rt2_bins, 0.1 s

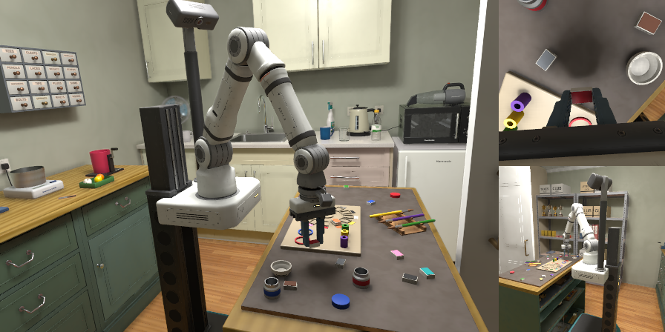R 451 -230 74, 0 0 -100, -81 -59 0, 30. Base. Camera 586 -1019 486, -35 91 -24, 94 34 -7

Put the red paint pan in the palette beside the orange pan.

0 128 146 129 128 128 150 198 128 128 128
